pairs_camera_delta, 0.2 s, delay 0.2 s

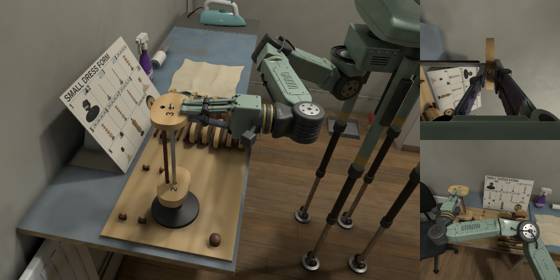R -43 -59 685, -99 -9 5, 4 -76 -65, 15. Base. Camera 756, 4 -76 -65

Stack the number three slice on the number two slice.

position x=-3 y=+55 z=+47 rotation rx=+0.2 ry=+0.3 rz=-0.1 grip=-14
